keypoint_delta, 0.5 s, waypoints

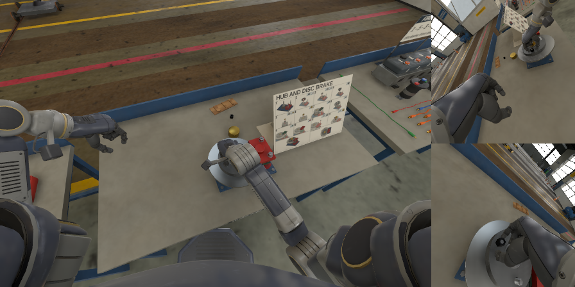R 33 622 323, 0 100 0, -27 0 96, 17, tips 15 25 124, 15 71 125, 6 44 73, -10 40 65, -22 39 59. L -306 446 279, 0 100 0, -71 0 -70, 16, tips 15 -25 124, 15 -69 125, 6 -43 74, -10 -40 66, -22 -39 59. Base. Head 0 57. Camera 756, 0 84 54, 100 0 0

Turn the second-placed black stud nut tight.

R500462499499500505501500496t500500500i500498500m500500502r500500500l501500500 L500500500504500503498500497t500500500i500500500m500500500r500500499l500500500 B500500500
